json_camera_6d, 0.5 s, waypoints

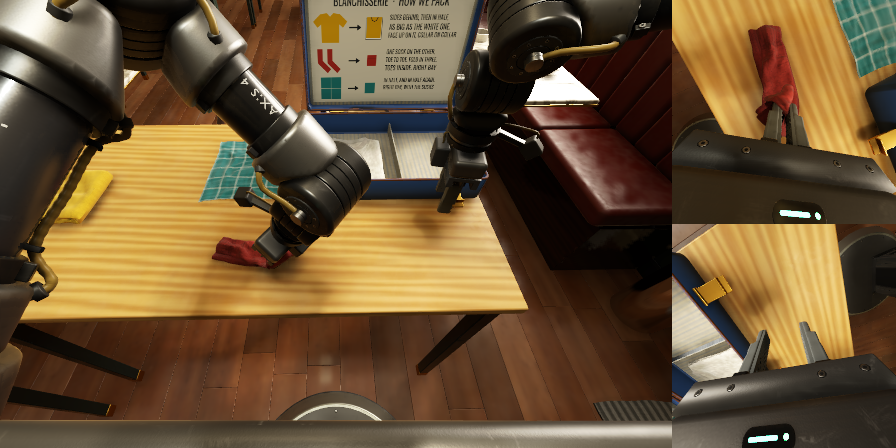R 199 -51 530, 0 62 79, -16 77 -61, 43. L -121 40 572, -38 28 88, 59 -66 47, 8. Base. Head 0 52. Camera 559, 0 -61 -79
{"right": {"position": [0.199, -0.051, 0.530], "rotation": [0.987, 0.131, -0.098, -0.164, 0.775, -0.610], "gripper": 0.043}, "left": {"position": [-0.121, 0.040, 0.572], "rotation": [-0.708, -0.701, -0.086, 0.593, -0.657, 0.466], "gripper": 0.008}, "base": [0.000, 0.000, 0.000], "head": [0.001, 0.909]}

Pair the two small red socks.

{"right": {"position": [0.199, -0.051, 0.530], "rotation": [0.986, 0.132, -0.098, -0.164, 0.775, -0.610], "gripper": 0.043}, "left": {"position": [-0.125, 0.032, 0.567], "rotation": [-0.774, -0.628, 0.085, 0.583, -0.653, 0.483], "gripper": 0.004}, "base": [0.000, 0.000, 0.000], "head": [0.002, 0.909]}
